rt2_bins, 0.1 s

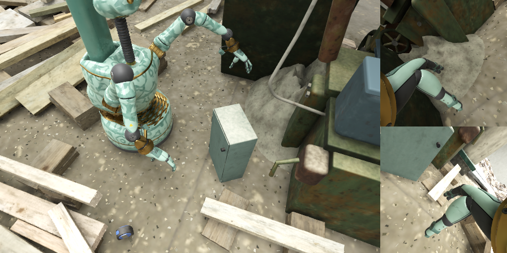R 336 -302 285, 0 0 -100, 100 0 0, 81, tips 13 -10 103, 18 89 104, 3 90 105. L 479 353 326, 0 0 -100, -100 0 0, 81, tips 13 10 103, 18 -89 104, 3 -89 105. Camera 618 -674 1131, -24 56 -80, 93 38 -1

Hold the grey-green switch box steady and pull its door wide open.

0 128 128 128 128 128 128 0 128 128 128 128 128 128 128 128 128 128 128 128 128 128 128 0 144 115 127 129 121 124 128 122 127
